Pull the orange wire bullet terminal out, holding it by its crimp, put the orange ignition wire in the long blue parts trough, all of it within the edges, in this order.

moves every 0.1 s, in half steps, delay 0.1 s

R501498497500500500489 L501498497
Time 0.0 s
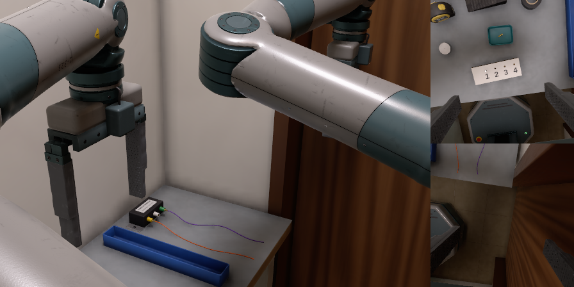C523 R564589485500600500543500590128e511538421 L467589392500600500543500590128e458532308

R489500486e492488479
R471506469500500500484e480480454
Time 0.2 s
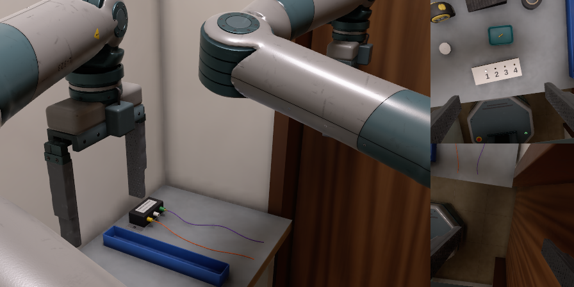C523 R564589485500600500543500590117e511538421 L467589392500600500542500591128e458532308

R443512448e464490425 L502498496
R422522433500500500489
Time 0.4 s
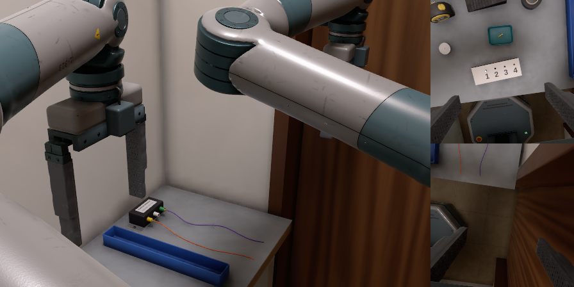C523 R560590482500600500543500590107e509536418 L467589392500600500543500590128e458533308

R403530434
R393538445500500500500
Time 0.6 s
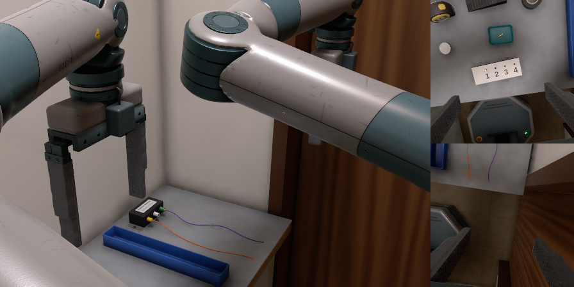C523 R553592476500600500543500590096e505536410 L467589392500600500543500591128e458533308

R414532465e470520427
R452518481e492472453
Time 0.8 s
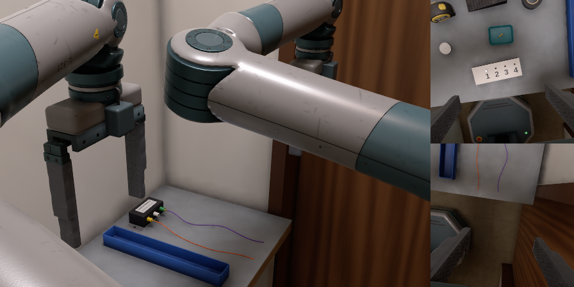C523 R543596472500600500543500590096e501540402 L467589392500600500543500590128e458533308

Re509430473
Re520414483
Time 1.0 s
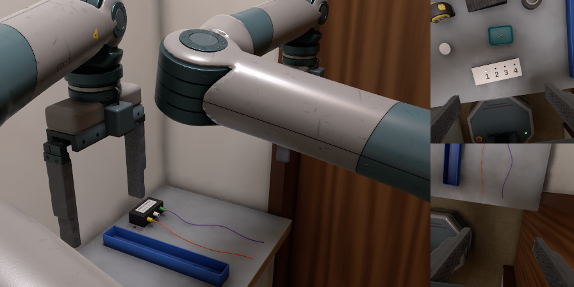C523 R539598470500600500543500590096e500539397 L467590392500600500543500590128e458532308

Re525412487
Re529414489
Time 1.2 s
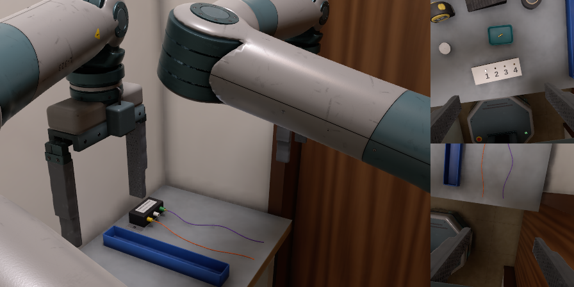C523 R539598470500600500543500590096e501531395 L467589392500600500543500590128e458532308

Re532416491
Re537418495
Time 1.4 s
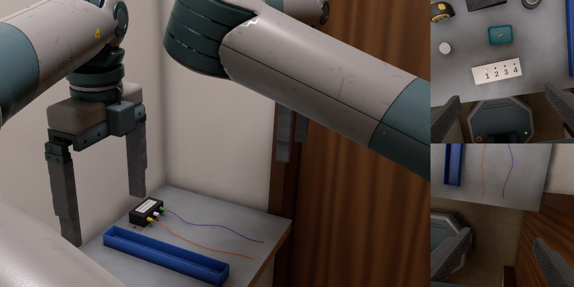C523 R539598470500600500543500590096e504523394 L467589392500600500543500591128e458532308

Re539422499
Re544424503
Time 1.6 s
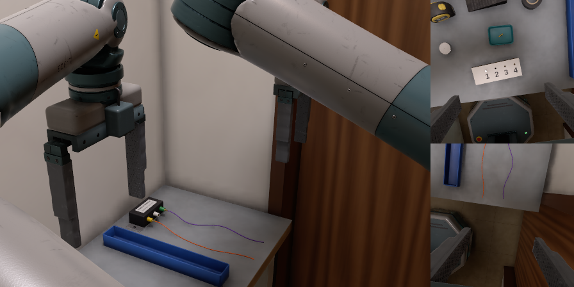C523 R539598470500600500543500590096e507516393 L467590392500600500543500591128e458532308

Re546426506
Re550430508
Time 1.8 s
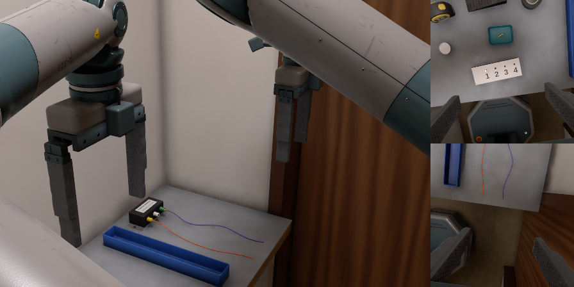C523 R539598470500600500543500590096e511508393 L467589392500600500543500591128e458532308

R477506498500500500490e532456506
R438522499e499500498
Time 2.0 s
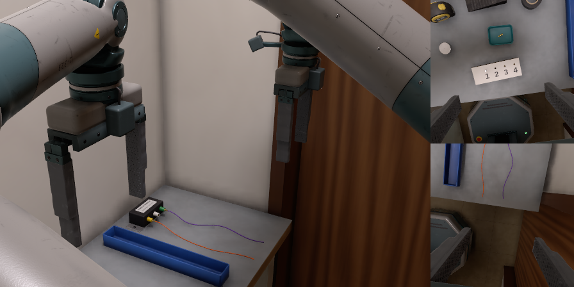C523 R539598470500600500543500590096e516501394 L467589392500600500543500590128e458532308

R403538505500500500488e471540495
R387546513e460560500
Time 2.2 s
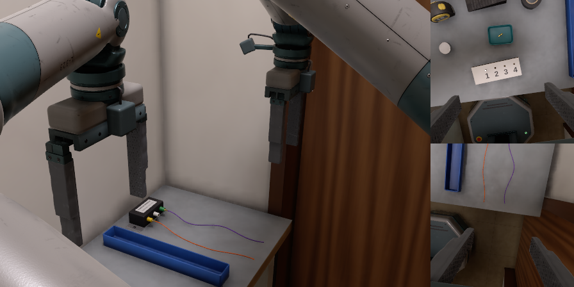C523 R533600471500600500543500590075e517499394 L467589392500600500543500590128e458532308

R384550519500500500489e459566507
R386550523e464568514
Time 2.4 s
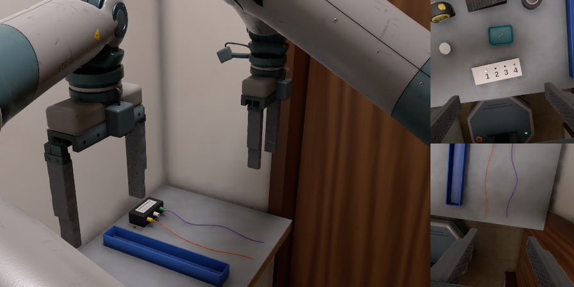C523 R522604472501600500543500590064e514504393 L467590392500600500543500591128e458533308

R386552523501500502489e467570519
R387552524e470572524
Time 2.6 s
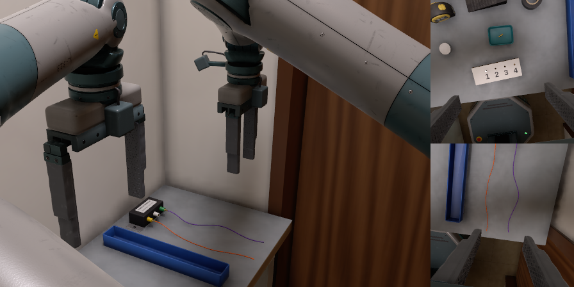C523 R512609475501600499543500590053e510510395 L467590392500600500543500590128e458532308

R387554524502500503490e473574529
R389556523e477576534
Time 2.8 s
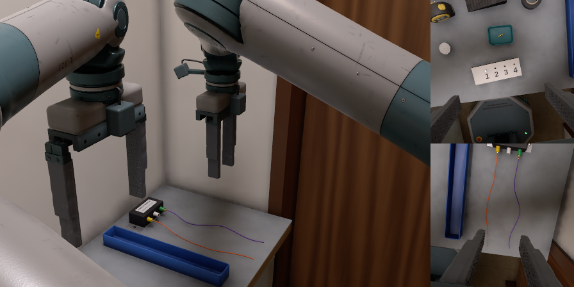C523 R502614477501600500543500590043e508516396 L467589392500600500543500590128e458532308

R389558523501500502489e480580536
R389558523
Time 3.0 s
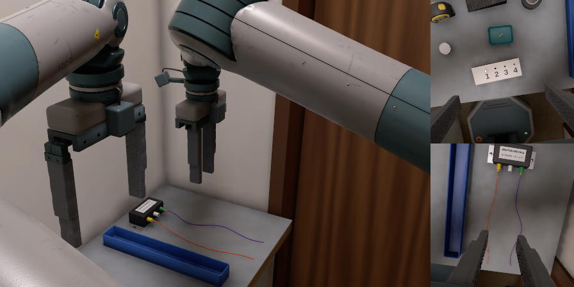C523 R492619479501600500543500590032e506522399 L467589392500600500543500591128e458532308

R396554523
R409550520
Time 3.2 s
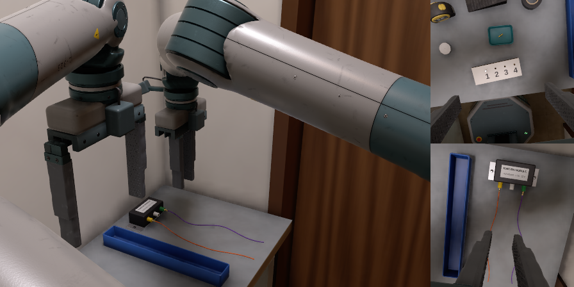C523 R482625482501600500543500590032e504529402 L467589392500600500543500591128e458532308

R425540517
R445530511
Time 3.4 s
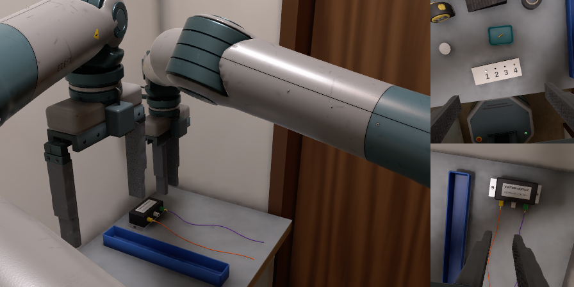C523 R474630484501600500543500590032e503537406 L467589392500600500543500591128e458532308

R464518506
hold
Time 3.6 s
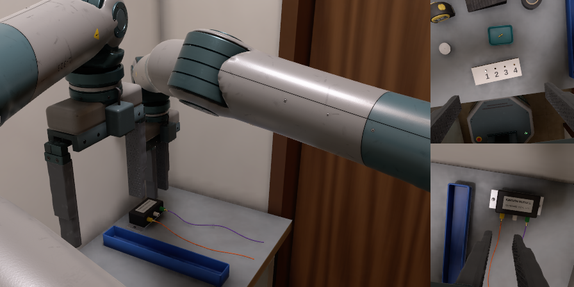C523 R469632485501600500543500590032e503542409 L467589392500600500543500591128e458532308

hold
hold
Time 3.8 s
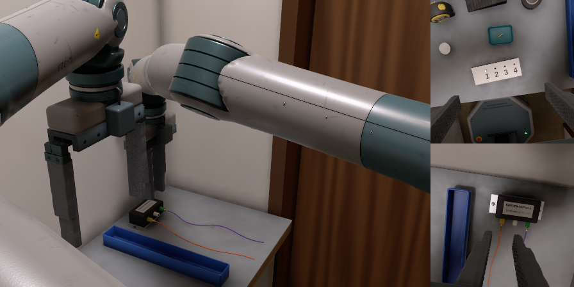C523 R467633485501600500543500590032e504544410 L467589392500600500543500591128e458532308

R501496497
hold
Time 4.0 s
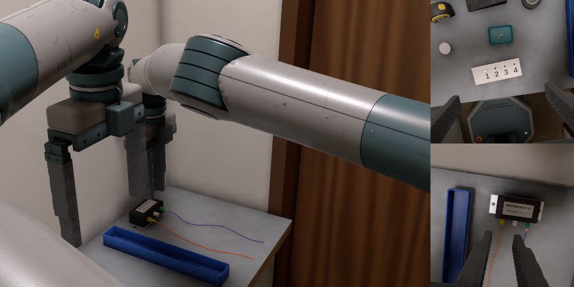C523 R467633485501600500543500590032e504544410 L467589392500600500543500591128e458532308

R502510496501498502490
R506532494
R509556492501500502486
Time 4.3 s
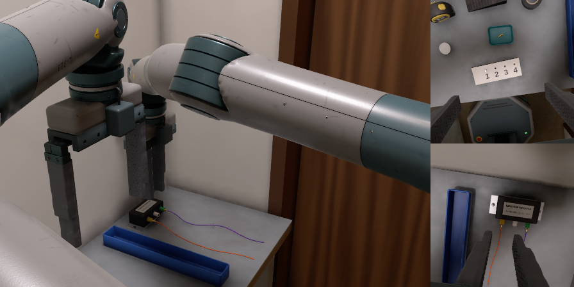C523 R467634485500600500543500590030e504544410 L467589392500600500543500591128e458532308

R509572492
R507574493
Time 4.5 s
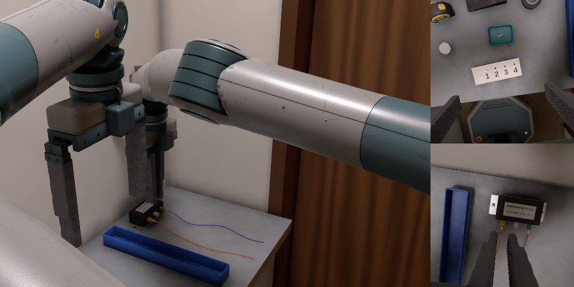C523 R468638485500600500542500591016e503546410 L467589392500600500543500590128e458532308

R504562495
R504544495e502530515
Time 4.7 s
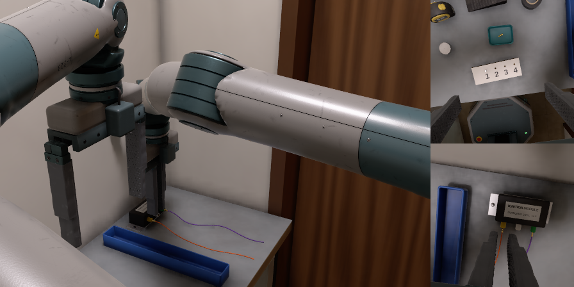C523 R468645484500600500543500590016e502550410 L467589392500600500543500590128e458532308

R502526496e503522512
R502512496
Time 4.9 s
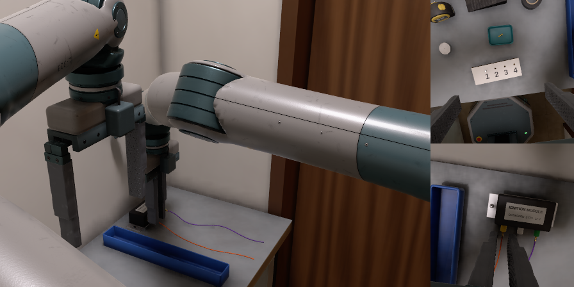C523 R468650484500600500543500590016e502553410 L467590392500600500543500590128e458532308

hold
hold
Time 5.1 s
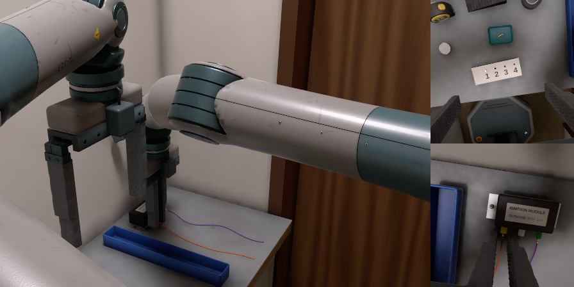C523 R469652484500600500543500590016e503553411 L467589392500600500543500590128e458532308

hold
hold
hold
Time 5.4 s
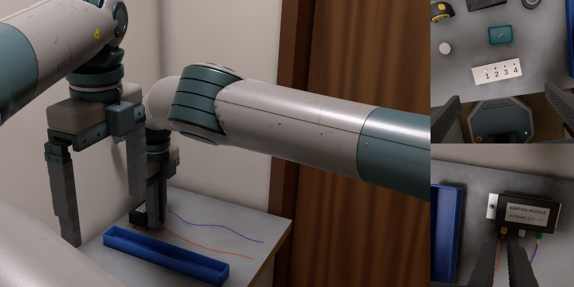C523 R469652484500600500543500590016e502553411 L467589392500600500543500591128e458532308

R502496496
R504494495
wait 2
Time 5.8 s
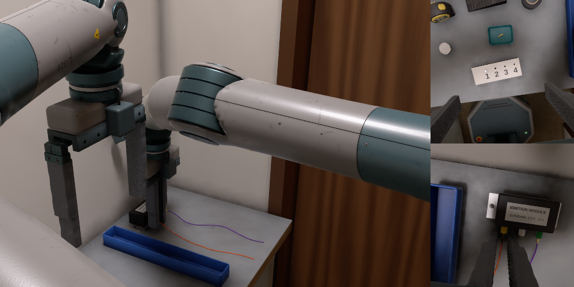C523 R469652484500600500543500590016e502553411 L467589392500600500543500591128e458532308

hold
R501496497500500500484
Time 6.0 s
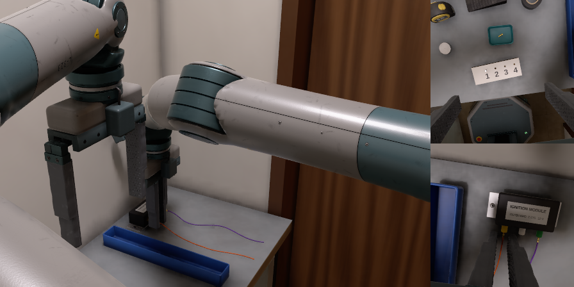C523 R469652484500600500543500590016e502553410 L467589392500600500543500591128e458532308

hold
hold
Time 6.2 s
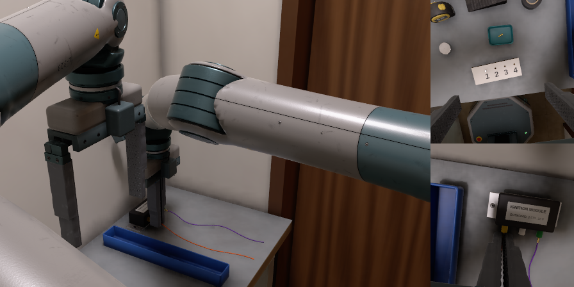C523 R469652484500600500543500590002e502553410 L467589392500600500543500590128e458532308

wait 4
R502498496
R506498494
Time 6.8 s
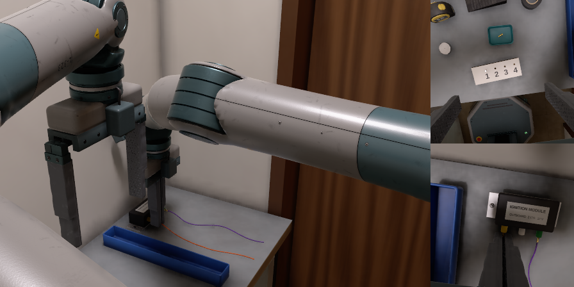C523 R469652484500600500543500590001e502553410 L467589392500600500543500590128e458532308

R507498493
R509496492
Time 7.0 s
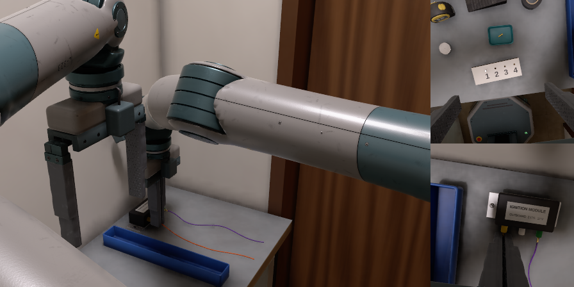C523 R469652484499600501543500590001e502553410 L467589392500600500543500591128e458532308

hold
R511496491
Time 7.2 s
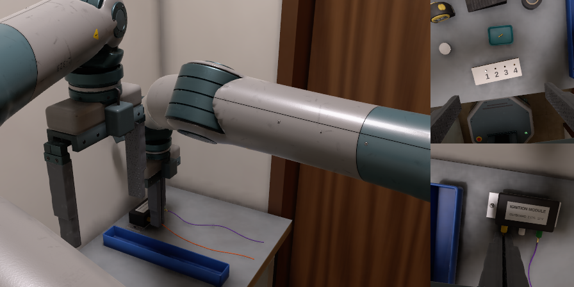C523 R469652484499600501543499590001e502552410 L467590392500600500543500591128e458532308

hold
R512496490
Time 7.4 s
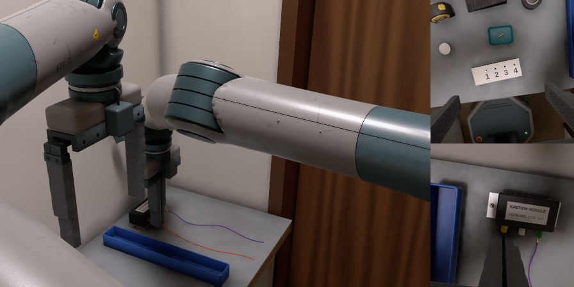C523 R469652484499600501543499590001e502552409 L467590392500600500543500591128e458532308

hold
R514496489
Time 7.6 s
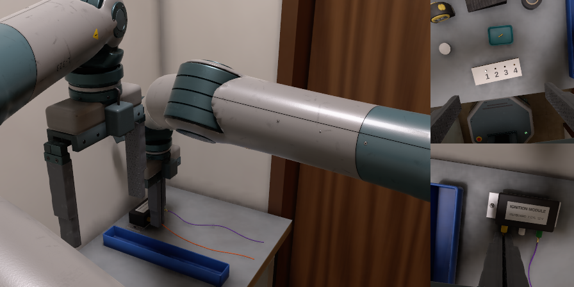C523 R469652484498600502543499590001e502552409 L467590392500600500543500591128e458532308

hold
R516496488
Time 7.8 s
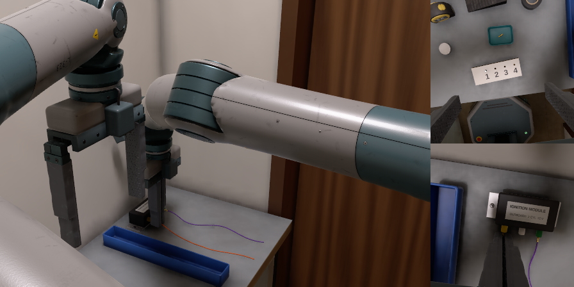C523 R469652484498600502543499590001e502552409 L467590392500600500543500591128e458532308

hold
R517496489
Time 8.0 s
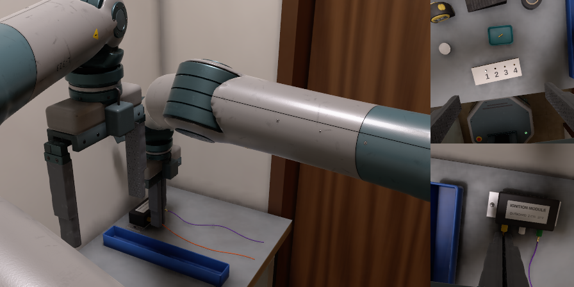C523 R469652484498600502543499590001e502551409 L467590392500600500543500590128e458532308

hold
R515496490
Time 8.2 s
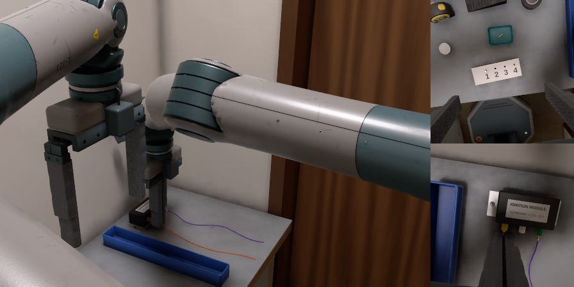C523 R470652483498600502543499590001e502551408 L467590392500600500543500590128e458532308

R515496490
R509496492
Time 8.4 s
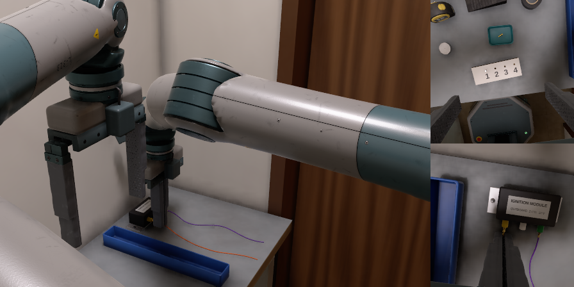C523 R471652483499600501543500590001e502551408 L467589392500600500543500590128e458532308

R505498497
R505500497
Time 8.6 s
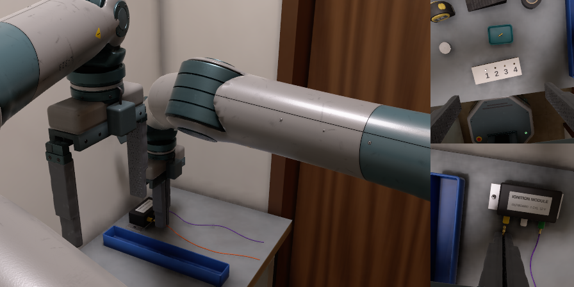C523 R472651482499600500543500590001e502551408 L467589392500600500543500590128e458532308

hold
R507496496
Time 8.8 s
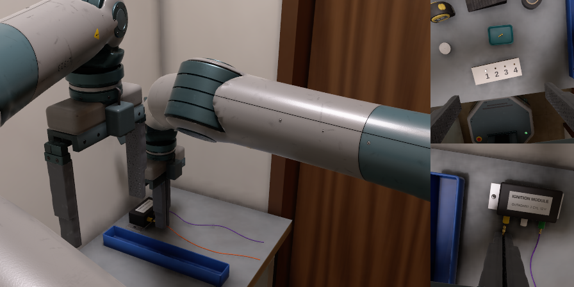C523 R472652482500600500543500590001e502551408 L467590392500600500543500591128e458532308

hold
R504496495
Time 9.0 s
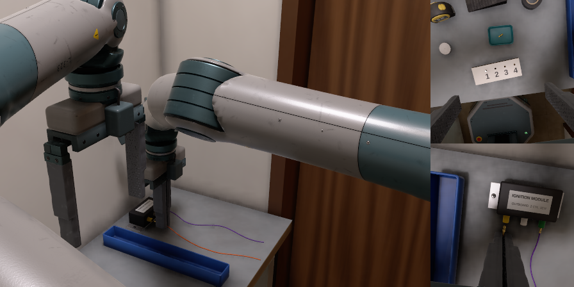C523 R472652482500600500543500590001e502551408 L467590392500600500543500591128e458532308

hold
hold
hold
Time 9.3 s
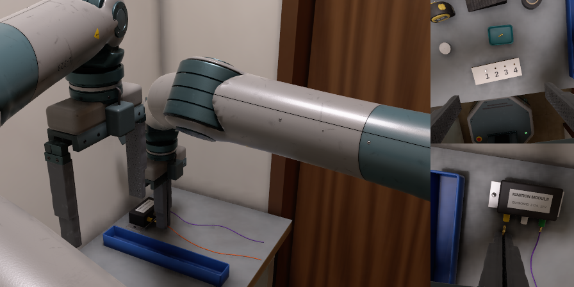C523 R472652482500600500543500590001e501551408 L467589392500600500543500591128e458532308

hold
Re507494515
Re511484524
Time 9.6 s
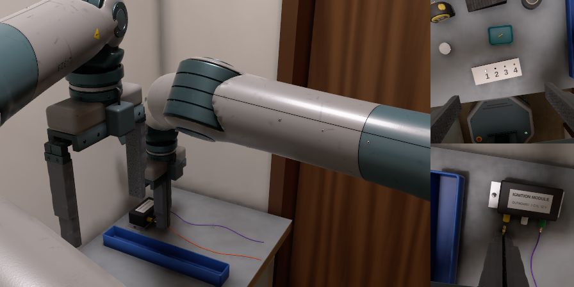C523 R472652482500600500543500590001e501551408 L467589392500600500543500591128e458532308

Re515476531
Re517476530
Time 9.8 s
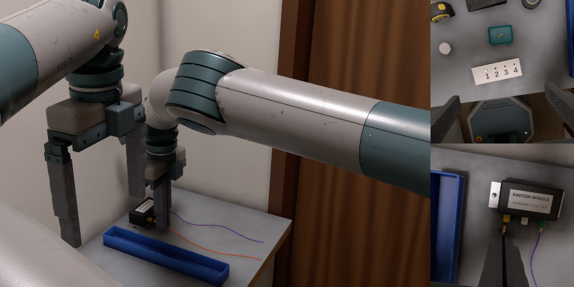C523 R472652482500600500543500590001e502549409 L467589392500600500543500590128e458532308

Re516480528
R511484491
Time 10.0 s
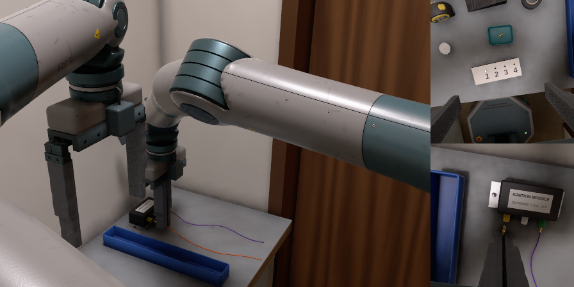C523 R472652482500600500543500590001e504546411 L467589392500600500543500590128e458532308

R521470482
R537448465
